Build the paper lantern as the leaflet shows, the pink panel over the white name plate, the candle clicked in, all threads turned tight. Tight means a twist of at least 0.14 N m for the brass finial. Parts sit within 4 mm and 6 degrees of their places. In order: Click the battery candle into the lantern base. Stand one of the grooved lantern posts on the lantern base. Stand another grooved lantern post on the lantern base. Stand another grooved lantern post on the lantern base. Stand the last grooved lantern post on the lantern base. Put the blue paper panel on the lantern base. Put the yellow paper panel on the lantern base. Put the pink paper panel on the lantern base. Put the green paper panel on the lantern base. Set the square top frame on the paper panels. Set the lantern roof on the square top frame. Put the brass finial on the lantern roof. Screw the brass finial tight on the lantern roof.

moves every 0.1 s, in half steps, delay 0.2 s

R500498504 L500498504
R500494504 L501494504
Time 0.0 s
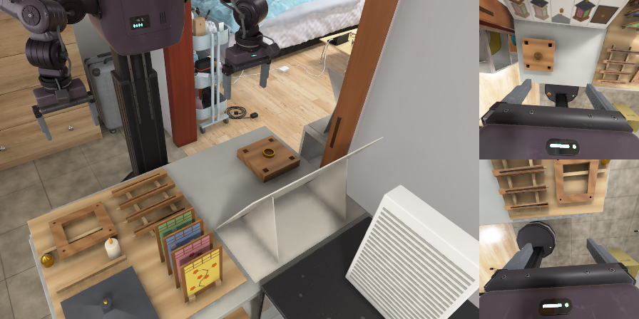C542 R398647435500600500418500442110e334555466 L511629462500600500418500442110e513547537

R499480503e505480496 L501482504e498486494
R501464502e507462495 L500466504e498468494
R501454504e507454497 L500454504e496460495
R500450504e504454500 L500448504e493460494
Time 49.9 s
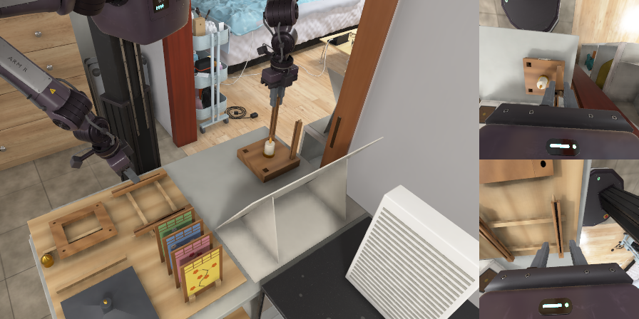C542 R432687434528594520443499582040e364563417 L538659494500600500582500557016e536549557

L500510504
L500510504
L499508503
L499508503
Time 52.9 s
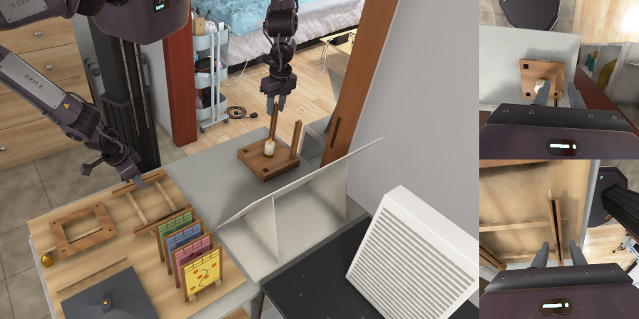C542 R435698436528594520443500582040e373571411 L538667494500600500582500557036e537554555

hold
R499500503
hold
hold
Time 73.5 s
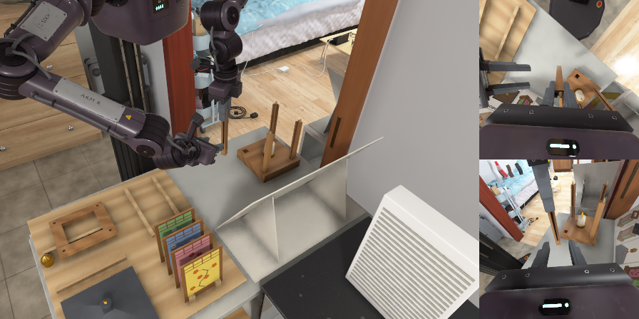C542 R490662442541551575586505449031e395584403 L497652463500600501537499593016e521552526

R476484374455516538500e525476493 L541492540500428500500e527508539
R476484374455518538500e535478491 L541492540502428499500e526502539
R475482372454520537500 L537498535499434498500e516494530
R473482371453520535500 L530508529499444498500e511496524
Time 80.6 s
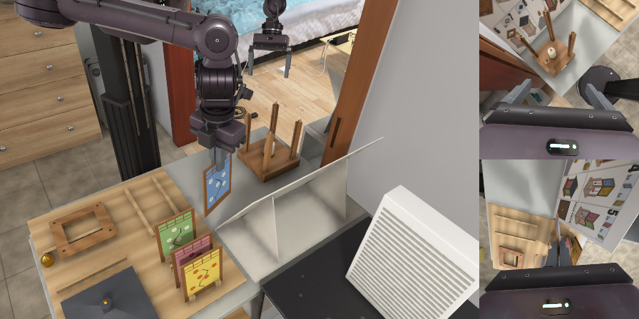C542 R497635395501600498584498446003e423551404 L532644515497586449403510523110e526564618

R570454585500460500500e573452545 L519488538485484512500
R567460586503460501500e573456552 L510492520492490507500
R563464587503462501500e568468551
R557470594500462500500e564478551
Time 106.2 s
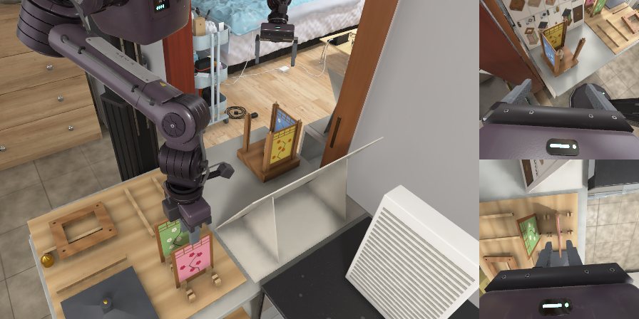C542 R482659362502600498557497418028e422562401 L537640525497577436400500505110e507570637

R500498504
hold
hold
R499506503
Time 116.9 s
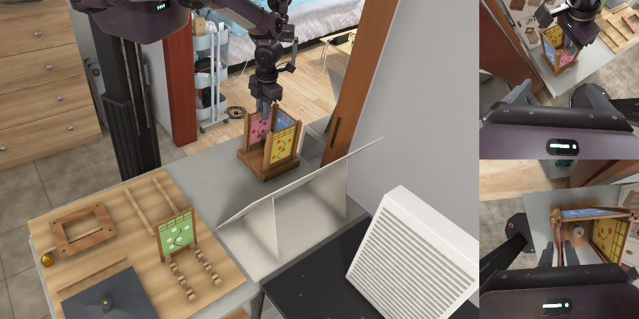C542 R527666485500600500557500418022e478555445 L537640525497576436400500505110e507570637

hold
R497488499
R497476497
R492462495
R485452489500500500506
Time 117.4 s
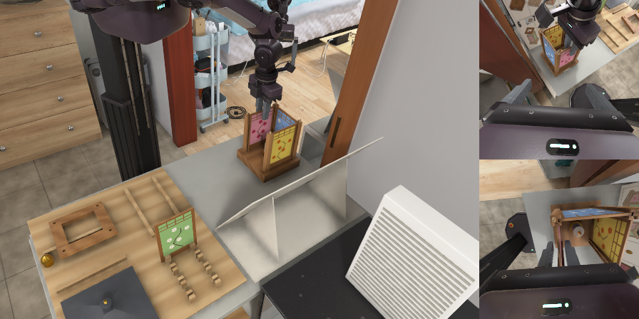C542 R527665485500600500557500418022e478554445 L537640525497576436400500505110e507570637

R471444475
R455440459e458454458
R438444444e445452446
R427452431e434460437
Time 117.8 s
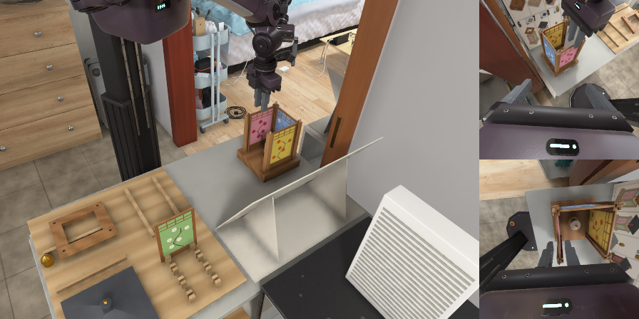C542 R524655483500600499557499418022e474547440 L537640525497576436400500505110e507570637

R423460420e424468435
R425468415e417476437
R429478409e414484443
R434486403e411506440
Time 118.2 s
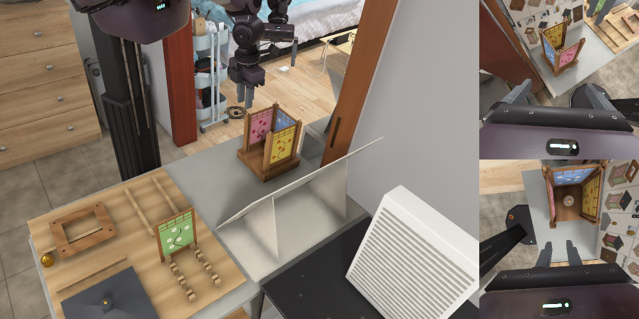C542 R509644468501600500557499418028e458538426 L537640525497576436400500505110e507570637

R438492399e407532435
R439498395498500501500e405544440
R440500392e404534455
R441500394e408524471
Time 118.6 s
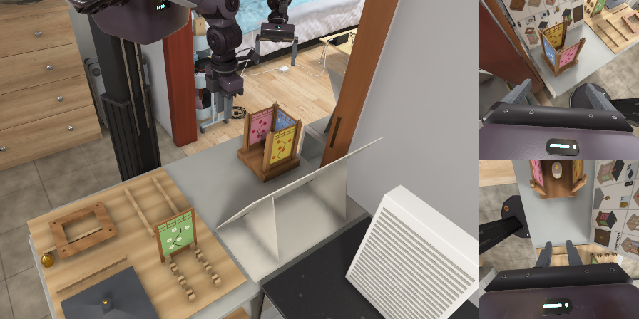C542 R495640447501600500557500418028e437539412 L537640525497576436400500505110e507571637

R443500395e414522481
R447504394497502499500e423524488
R453512394
R462520393e454538492
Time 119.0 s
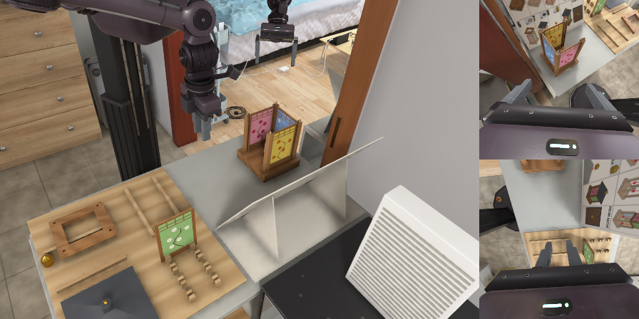C542 R482641423501600500558499418028e415546404 L537640525497576436400500505110e507571637

R470530392e471542492
R476538396e489538493
R482542406e498530494
R486542424e509526495
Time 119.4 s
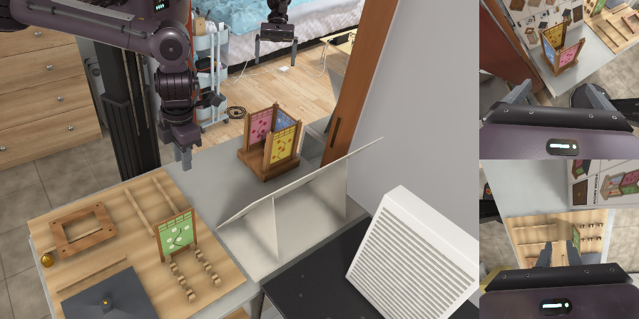C542 R474645399501600499557499418028e402554402 L537640525497576436400500505110e507570637

R490540446497500499500
R494534466
R497524486e512514498
R499516498e506514498
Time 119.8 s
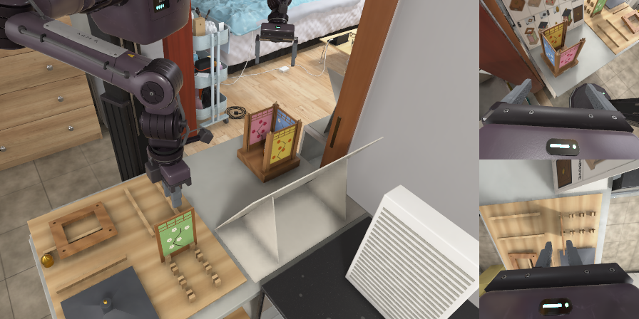C542 R470654383501600499557499418028e402560401 L537640525497577436400500505110e507570637

hold
hold
hold
hold
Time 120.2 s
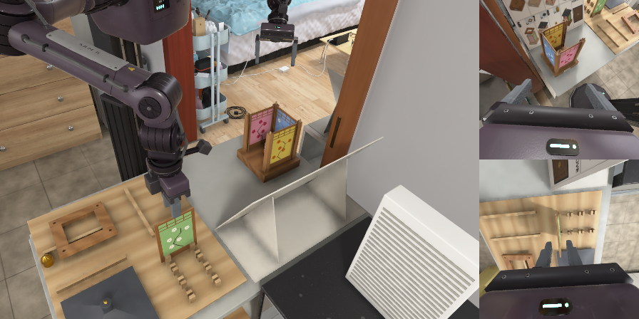C542 R470659379502600498557498418028e403562401 L537640525497576436400500505110e507570637

hold
hold
hold
R500498506
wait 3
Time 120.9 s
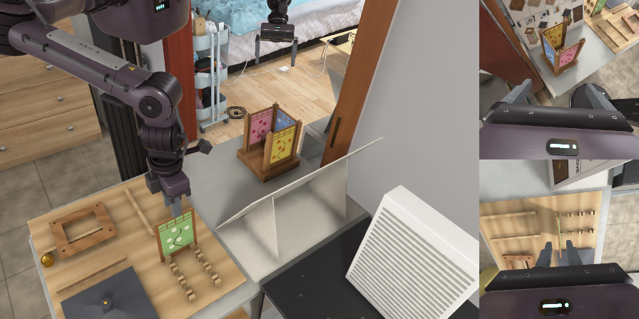C542 R470659380502600498557498418028e403562401 L537640525497577436400500505110e507570637

R498506501
R496516501500498500500
R496528501
R496536501e512520498
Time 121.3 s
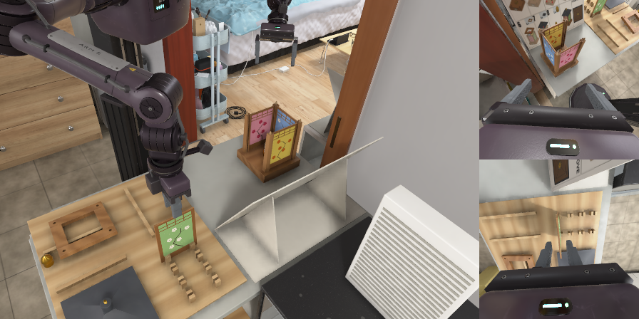C542 R470660380501600498557498418028e403562401 L537640525497576436400500505110e507570637

R496538501
R498536501500500500472
R500526500
R499516503
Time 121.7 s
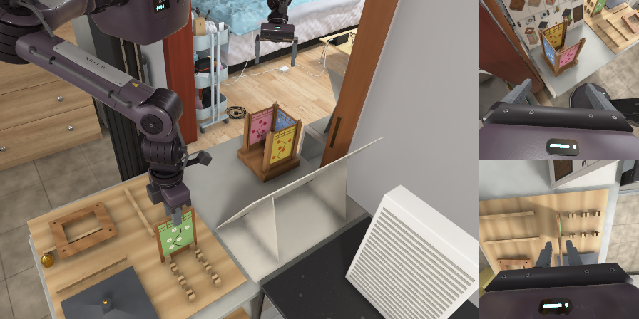C542 R470668380501600499558498418028e405566401 L537640525497577436400500505110e507571637

hold
R498500501
hold
hold
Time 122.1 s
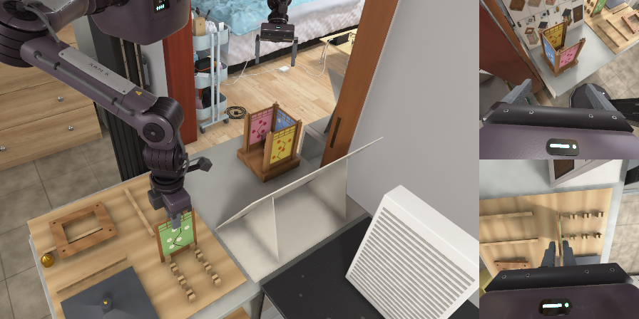C542 R470672380501600499558498418007e406567400 L537640525497577436400500505110e507571637

hold
R497498503
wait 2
R497488503
R497474503
R500458504500498500500
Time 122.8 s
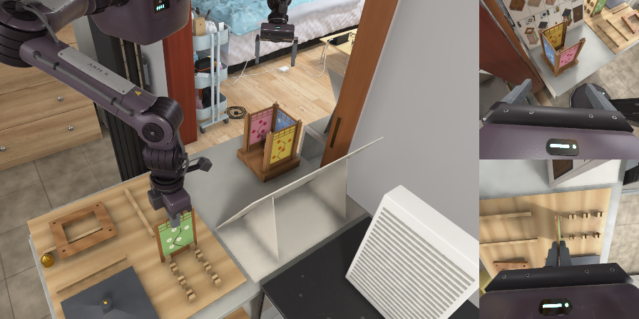C542 R470672380502600498558497418003e406567400 L537640525497577436400500505110e507571637

R502446510500496500500
R510436522501490502500
R520432537501482502500
R535438558501470502500
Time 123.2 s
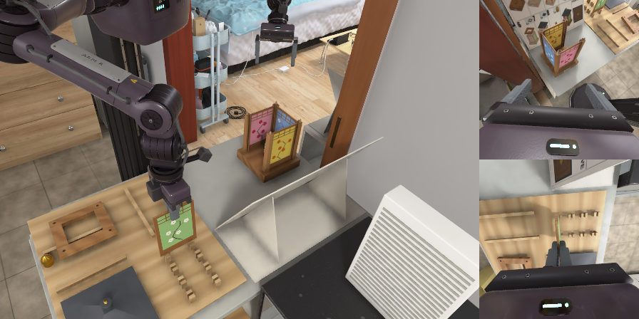C542 R470664380502600498559497419003e403565401 L537640525497577436400500505110e507571637

R545446575500462500500
R552452587500456500500e548472501
R555454595501452502500e559466503
R556456598501450502500e570456510
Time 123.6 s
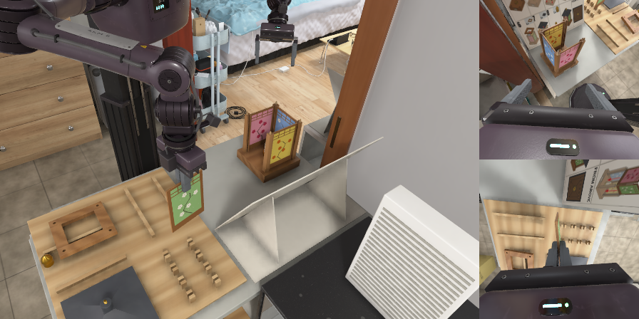C542 R478650392501600498575498433003e406561401 L537640525497577436400500505110e507571637

R558456598501450502500e577454516
R558456596500450500500e575450523
R556456597502450499500e576446531
R556456597503450501500e578452537
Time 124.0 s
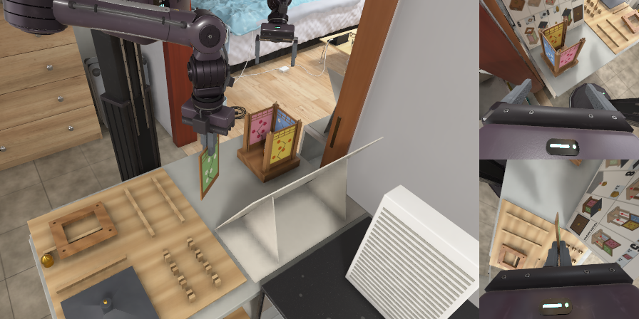C542 R489642411500600498592499462003e420552403 L537640525497577436400500505110e507570637

R558456596502450499500e578458543
R556456597500452500500e576450555
R556456597500452500500e573450562
R555458595502450499500e568464562
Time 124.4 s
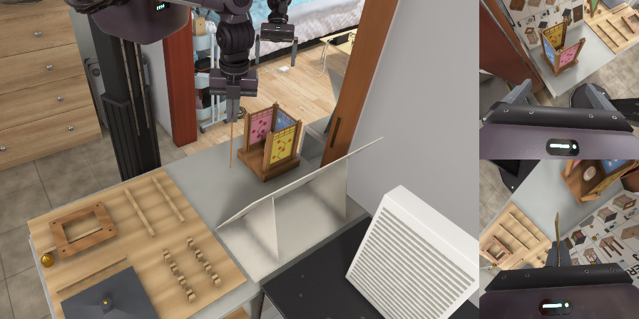C542 R504631435500600499600500504003e437541411 L537640525497576436400500505110e507570637

R553462589502452499500e564476561
R543474576502460499500e555484556
R533490560502468499500
R521504539500480500500
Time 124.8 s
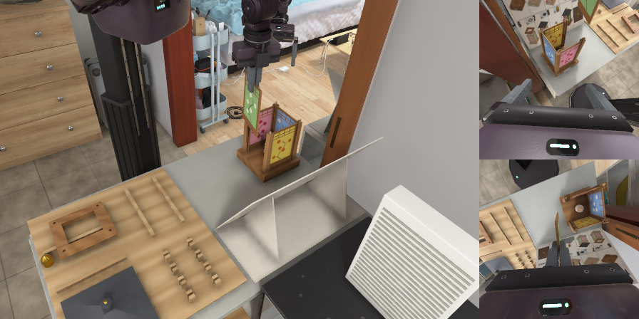C542 R517622456500600499591500541003e452532425 L537640525497576436400500505110e507571637

R510514522500488500500
R503516507
R498514501
R496508500
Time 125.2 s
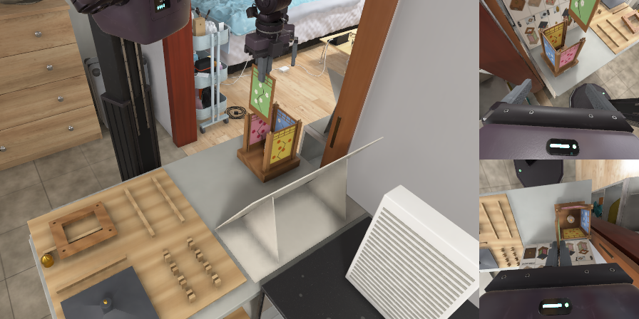C542 R523622466499600500582501557003e459532432 L537640525497576436400500505110e507570637

R496502500
hold
hold
hold
hold
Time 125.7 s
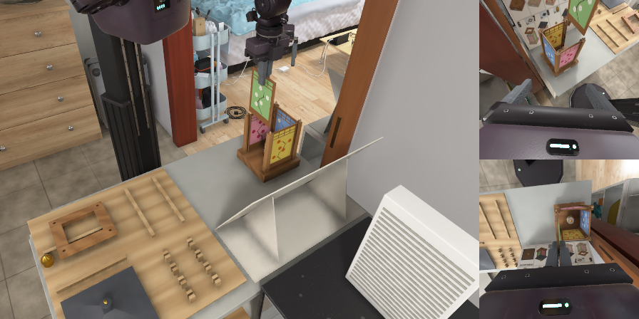C542 R523624466500600500582500557003e460533432 L537640525497576436400500505110e507570637

R494500496
hold
hold
hold
R497498499
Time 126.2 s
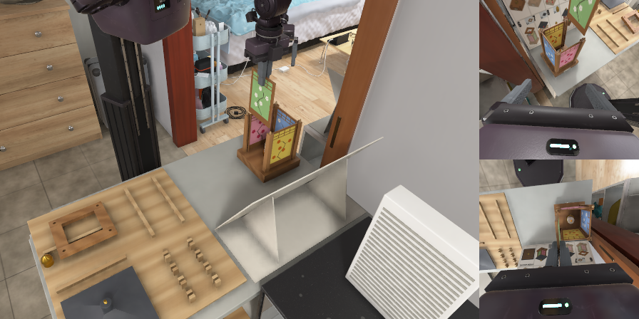C542 R523624466500600500582500557003e460533432 L537640525497576436400500505110e507570637

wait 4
R495500498
R497504497
R497508499
R497510499
R497510499
R497510499
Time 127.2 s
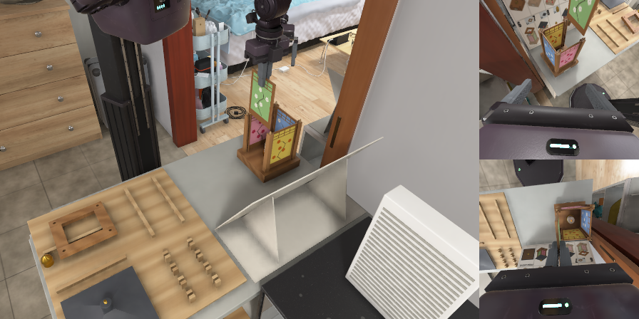C542 R523625465500600500582500557003e460533431 L537640525497576436400500505110e507570637

R497510499
R497508499
R496508500
R496510500
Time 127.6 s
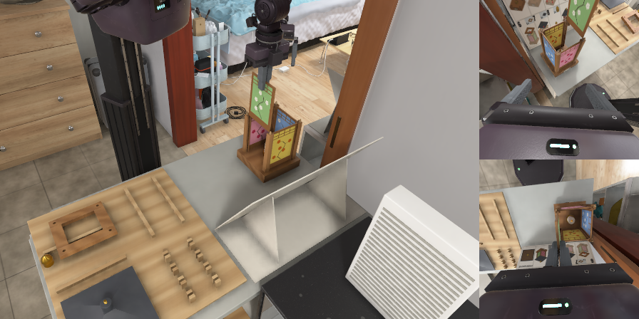C542 R523628465500600500582501557003e461535431 L537640525497576436400500505110e507570637

R497510499
R497508499
R496506500
R496504500
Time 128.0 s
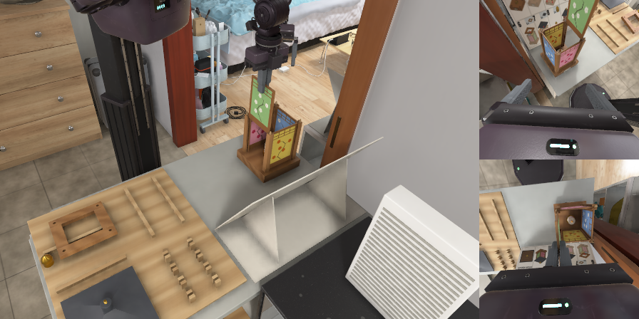C542 R523630465500600500582500557003e461536431 L537640525497576436400500505110e507570637

hold
hold
R496508500
R496520500
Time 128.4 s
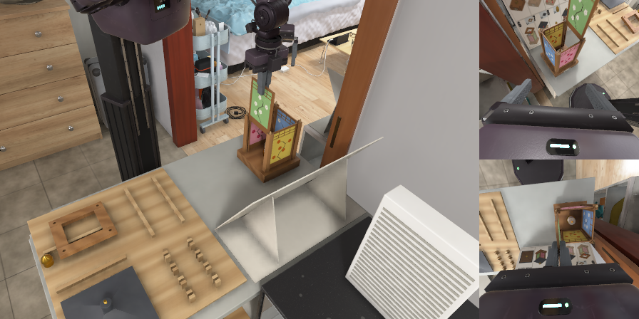C542 R523631465500600500582500557003e462536431 L537640525497576436400500505110e507570637

R497536499
R497550499
R496560500
R496564500e518532502
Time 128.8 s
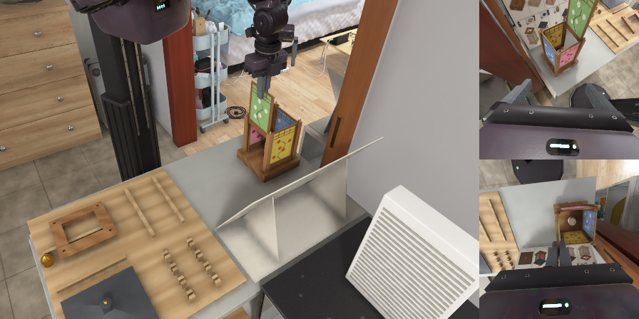C542 R523636465500600500582501557003e463539430 L537640525497576436400500505110e507570637

R497564499e519532504
R496564500e519536504
R496560500e517536504
R497554497499500498500e515532507
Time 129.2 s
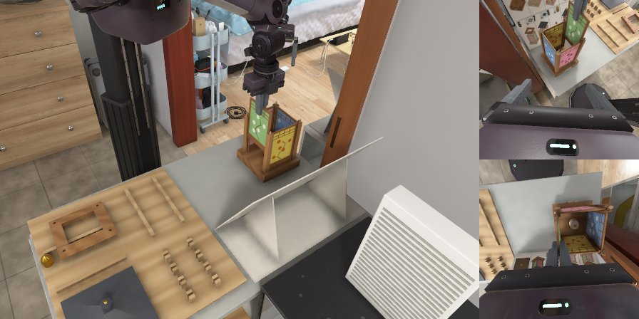C542 R523650465499600500582501557003e467546430 L537640525497576436400500505110e507570637

R497542499e513528506
R496532500e511522507
R496520500e509514507
R496510500e506512504
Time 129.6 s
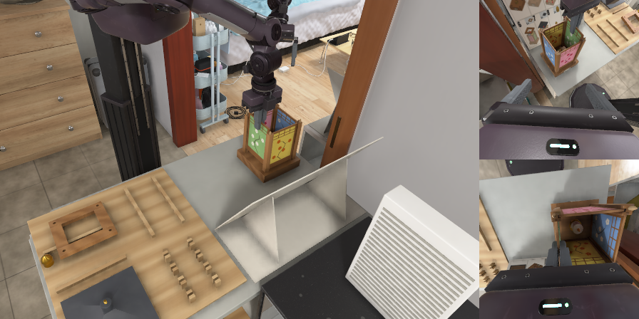C542 R523663465500600500582500557003e469553431 L537640525497576436400500505110e507570637

R497504499
hold
hold
R496502500500500500519
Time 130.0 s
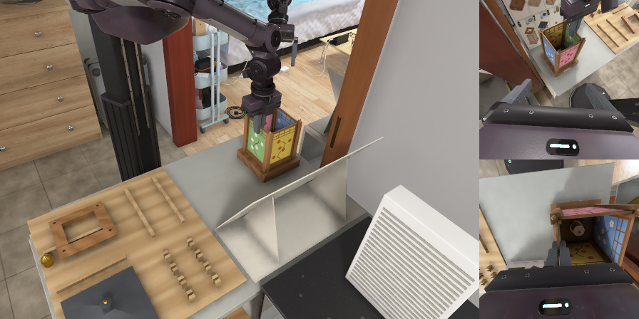C542 R523666465500600500582500557003e470555431 L537640525497576436400500505110e507570637

hold
hold
hold
hold
hold
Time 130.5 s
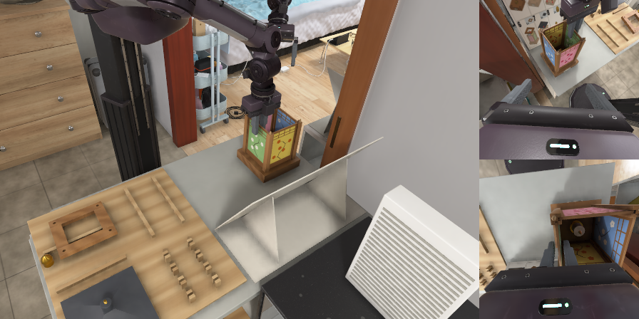C542 R523666465500600500582500557022e470555431 L537640525497576436400500505110e507570637

hold
R497488499
R497474499
R497458499
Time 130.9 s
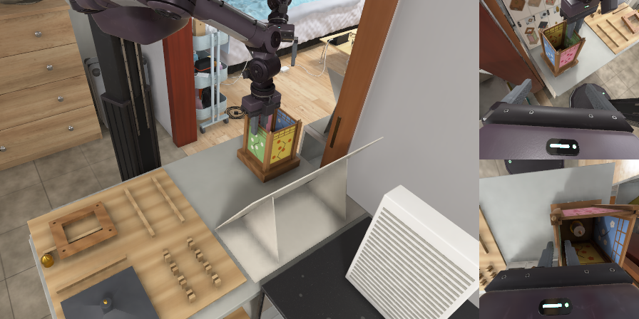C542 R523666465500600500582500557022e470555431 L537640525497576436400500505110e507570637

R495446498
R485442495500504500500
R472446489500508500530
R454462479499516498500
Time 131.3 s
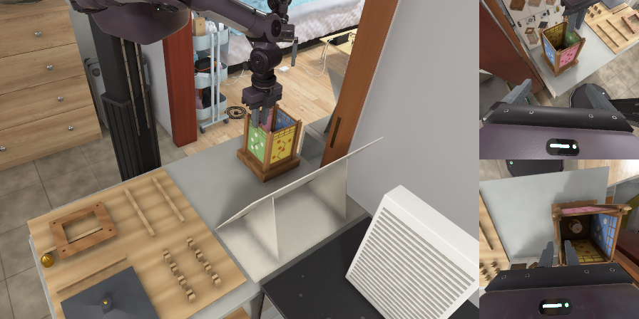C542 R523658465500600500582500557022e468550430 L537640525497576436400500505110e507570637

R433482470499522498500e453484460
R412504460497528499500
R399520455497534499500
R394526450497538499500
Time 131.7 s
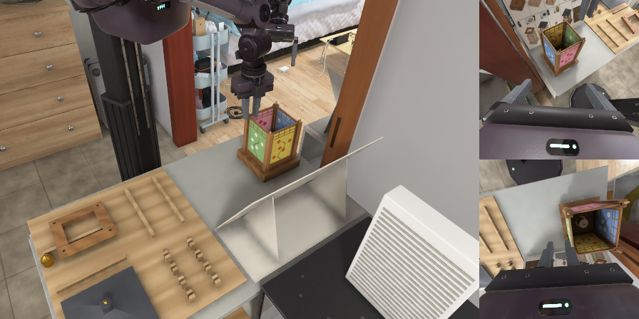C542 R513650461501600499588499547022e459545423 L537640525497576436400500505110e507570637

R392528451499538498500
R391528454499536496500e402536445
R391528454499536496500e388560448
R390530452497538499500e379560458
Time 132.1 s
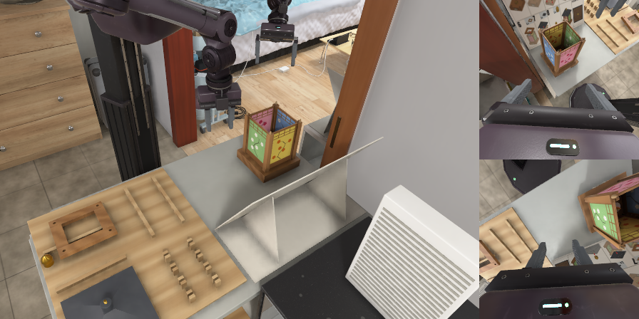C542 R491655450502600497598498521052e441549410 L537640525497576436400500505110e507570637

R392530451497538499500e369558475
R392528453499536496500e354556493
R392528453499536496500e338556512
R392528453499538496500e334550541
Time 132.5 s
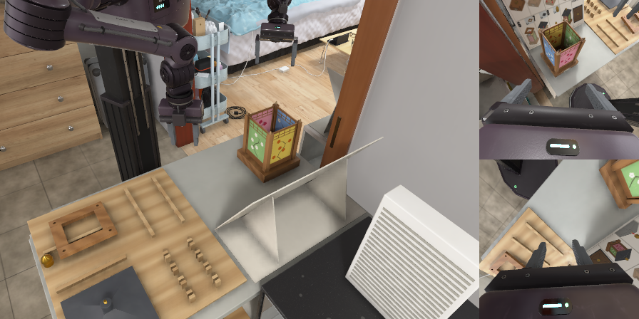C542 R467661440504600495600496492052e413561401 L537640525497576436400500505110e507570637

R390530452499538496500e336536564
R390528452499538496500
R392528451499538496500
R392528453499536496500
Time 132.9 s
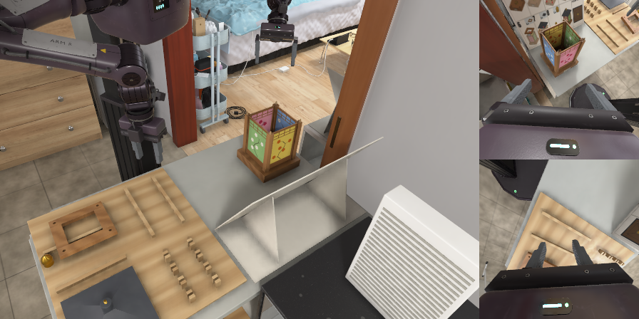C542 R443668429505600493593493464052e375572409 L537640525497576436400500505110e507570637

R393528455498536494500e409494616
R395528454498538494500e430494608
R397528453498536494500e449490592
R408532460500532496500e473480553
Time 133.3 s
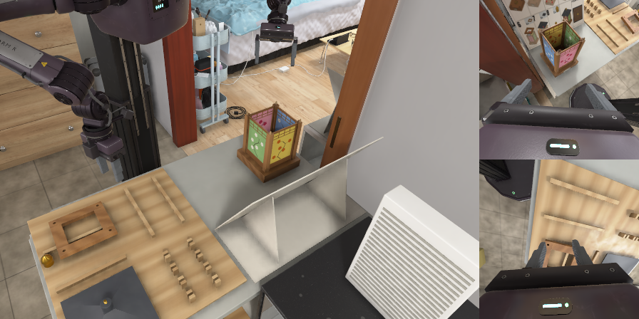C542 R419675419507599491579489439052e348573434 L537640525497576436400500505110e507570636

R423534467500528496500e490476523
R447532473499520496500e495490508
R465528481499512498500e497504503
R484522491
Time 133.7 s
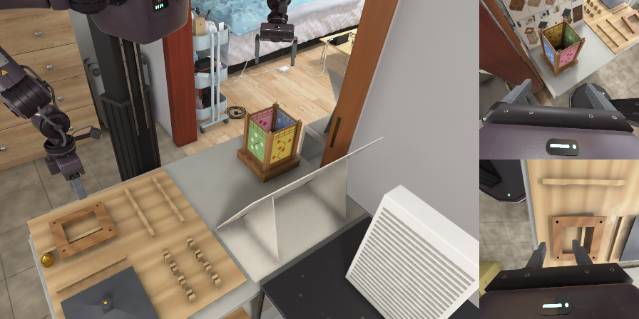C542 R399682410508599489561487422052e341569447 L537640525497576436400500505110e507570636

R495516498
R498508501
hold
hold
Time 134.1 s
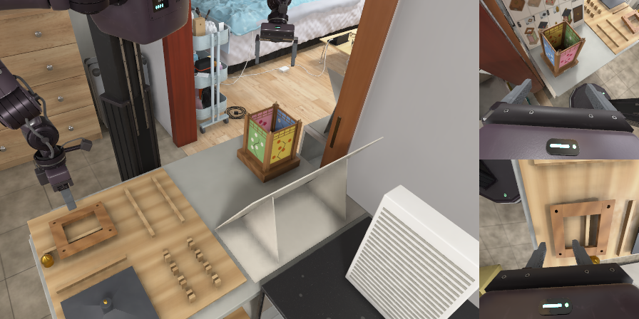C542 R395687406508599489556486419052e341570447 L537640525497577436400500505110e507570636

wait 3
R501500502
R502500506
hold
hold
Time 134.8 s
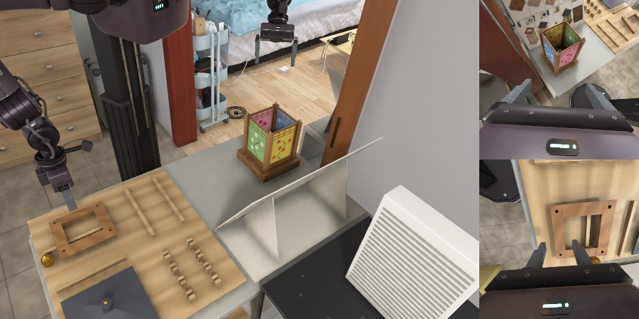C542 R395688407508599489556486419052e342570447 L537640525497577436400500505110e507570636

hold
R500506500
R503516501
R504530500
R504540499e510520477
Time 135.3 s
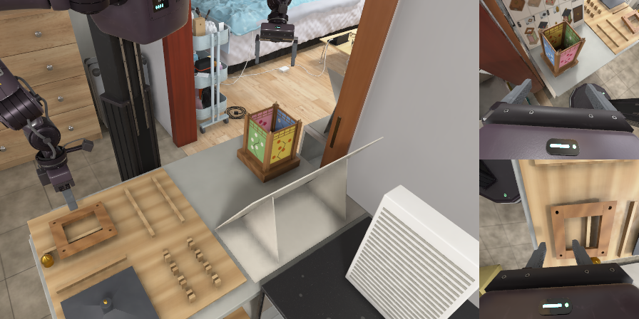C542 R395688407508599489556486419052e342570446 L537640525497576436400500505110e507570636

R505540496e513526478
R503538497500500500460
R499528498500500500460
R500518500500500500460
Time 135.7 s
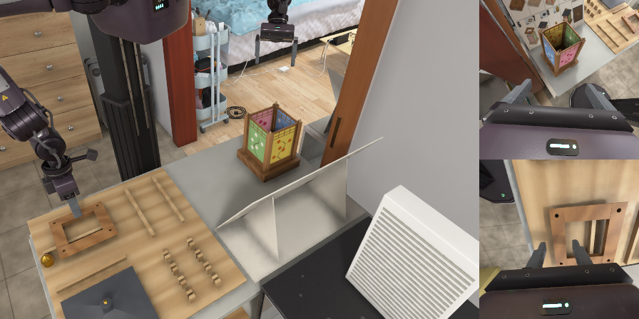C542 R397696406508599489557486419052e344574441 L537640525497577436400500505110e507570636

hold
hold
R498500501499500498460
R498500501
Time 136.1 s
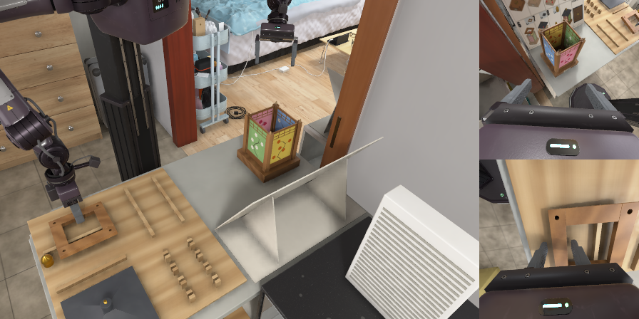C542 R397701406508599489557487419040e346577438 L537640525497577436400500505110e507570636

hold
hold
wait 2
R498490501
R501478504
